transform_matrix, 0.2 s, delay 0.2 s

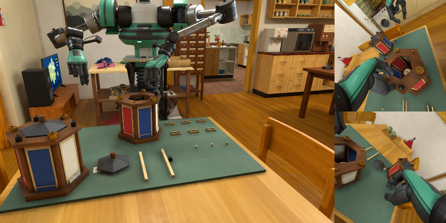R 459 -241 271, 0 1 -100, 94 34 0, 16, tips 15 31 125, 24 62 125, 6 62 125, -10 40 66, -21 39 60. L 434 55 248, 0 0 -100, -66 75 0, 20, tips 15 -29 125, 24 -64 126, 6 -64 125, -10 -40 66, -22 -39 60. Base. Camera 1404 95 468, -94 2 -34, 3 100 0
right matrix: -0.338 0.941 -0.002 0.459 0.941 0.338 0.011 -0.241 0.010 0.002 -1.000 0.271; gripper: 0.016; thumb: 0.015 0.031 0.125; index: 0.024 0.062 0.125; middle: 0.006 0.062 0.125; ring: -0.010 0.040 0.066; little: -0.021 0.039 0.060
left matrix: -0.748 -0.663 0.005 0.434 -0.663 0.748 0.001 0.055 -0.004 -0.003 -1.000 0.248; gripper: 0.020; thumb: 0.015 -0.029 0.125; index: 0.024 -0.064 0.126; middle: 0.006 -0.064 0.125; ring: -0.010 -0.040 0.066; little: -0.022 -0.039 0.060
base: 0.000 0.000 0.000

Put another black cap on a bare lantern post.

right matrix: -0.338 0.941 -0.001 0.459 0.941 0.338 0.011 -0.242 0.010 0.002 -1.000 0.271; index: 0.024 0.062 0.126; ring: -0.010 0.041 0.066
left matrix: -0.749 -0.663 0.005 0.433 -0.663 0.749 0.001 0.055 -0.004 -0.003 -1.000 0.248; gripper: 0.021; thumb: 0.016 -0.029 0.125; middle: 0.006 -0.065 0.125; ring: -0.010 -0.041 0.066; little: -0.021 -0.039 0.060
base: 0.005 -0.001 0.086
